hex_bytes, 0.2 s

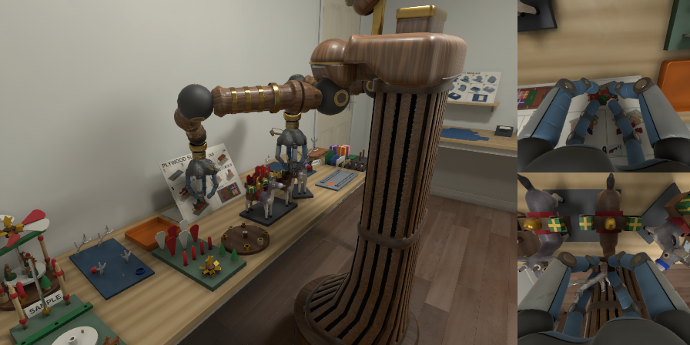R 143 481 1342, 0 100 0, 99 0 11, 31, tips 0 -25 179, 25 0 179, 0 25 179, -25 0 179. L -267 599 1296, 1 100 0, 4 0 -100, 34, tips 0 27 178, 27 0 179, 0 -26 178, -26 0 179. Base. Camera 711, -1 35 93, 100 2 0

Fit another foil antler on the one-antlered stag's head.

803802719800800800D6E800800800800800800800800800800800800800800800800800800D35800800800800800800800800800800800800800800800
